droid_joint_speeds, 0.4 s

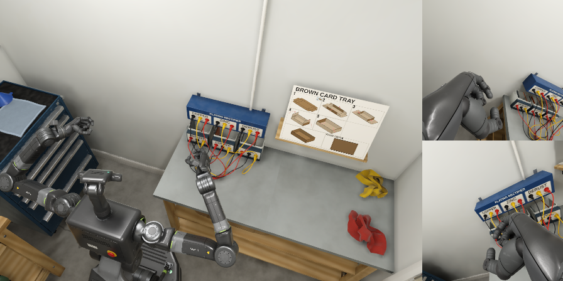R joints 102 88 -50 123 102 -56 87, 423 -259 373, 31 85 -42, 94 -34 0, 10, tips 17 29 106, 18 65 108, 7 43 74, -10 40 66, -22 39 59. L joints 140 90 -88 123 104 -56 86, 421 265 373, 31 -85 -42, -94 -34 0, 10, tips 18 -29 107, 18 -64 108, 6 -43 74, -10 -41 65, -22 -39 59. Torso joints 194. Base. Camera -315 -627 1602, 56 20 -81, 32 -95 -1

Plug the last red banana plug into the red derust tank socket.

[0.00, 0.00, 0.00, 0.01, -0.01, 0.00, 0.01, 0.90, 0.000, 0.000, 0.000, 0.000, 0.000, 0.000, 0.000, 0.000, 0.000, 0.000, 0.000, 0.000, 0.000, 0.000, 0.000, 0.00, 0.00, 0.00, 0.00, 0.00, 0.00, 0.00, 0.90, 0.000, 0.000, 0.000, 0.000, 0.000, 0.000, 0.000, 0.000, 0.000, 0.000, 0.000, 0.000, 0.000, 0.000, 0.000, 0.000, 0.000, 0.000, 0.000]
